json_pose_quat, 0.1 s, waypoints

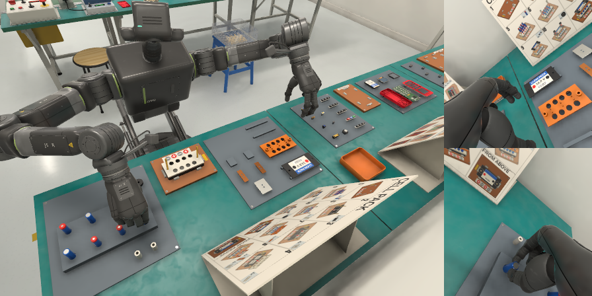R 634 -231 51, 0 0 -100, 100 0 0, 2, tips 15 34 124, 16 58 126, 6 43 71, -10 40 63, -21 39 57. L 553 338 148, 0 0 -100, -100 0 0, 73, tips 15 -3 124, 24 -91 125, 6 -91 125, -10 -41 66, -21 -39 60. Base. Camera 960 -217 639, -55 37 -75, 50 86 5
{"right": {"position": [0.634, -0.231, 0.051], "rotation": [0.001, -0.707, -0.707, 0.001], "gripper": 0.002, "thumb": [0.015, 0.034, 0.124], "index": [0.016, 0.058, 0.126], "middle": [0.006, 0.043, 0.071], "ring": [-0.010, 0.040, 0.063], "little": [-0.021, 0.039, 0.057]}, "left": {"position": [0.553, 0.338, 0.148], "rotation": [0.001, -0.707, 0.707, -0.001], "gripper": 0.073, "thumb": [0.015, -0.003, 0.124], "index": [0.024, -0.091, 0.125], "middle": [0.006, -0.091, 0.125], "ring": [-0.010, -0.041, 0.066], "little": [-0.021, -0.039, 0.060]}, "base": [0.000, 0.000, 0.000]}

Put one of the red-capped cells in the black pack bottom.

{"right": {"position": [0.631, -0.228, 0.068], "rotation": [0.002, -0.707, -0.707, -0.001], "gripper": 0.000, "thumb": [0.016, 0.046, 0.120], "index": [0.018, 0.047, 0.122], "middle": [0.006, 0.043, 0.069], "ring": [-0.010, 0.040, 0.061], "little": [-0.020, 0.040, 0.055]}, "left": {"position": [0.553, 0.338, 0.147], "gripper": 0.074, "thumb": [0.015, -0.002, 0.124], "ring": [-0.010, -0.041, 0.065]}}
